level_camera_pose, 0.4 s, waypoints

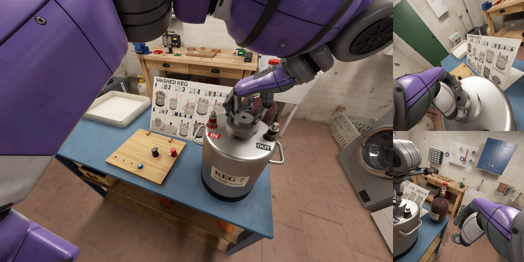R 405 132 138, -25 93 26, 21 -21 95, 20, tips 15 29 125, 24 64 125, 6 64 125, -10 40 66. L 127 209 283, 0 100 0, 90 0 -44, 39, tips 15 -19 124, 24 -74 125, 6 -74 125, -10 -43 56. Base. Head 18 43. Camera 524, 0 68 74, 100 0 0
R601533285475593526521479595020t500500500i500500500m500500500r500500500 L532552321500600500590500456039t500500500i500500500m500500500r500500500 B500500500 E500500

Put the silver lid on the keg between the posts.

R601533284475593527521479595020 L532554321500600499590499456025t502479495i498510498m500510497
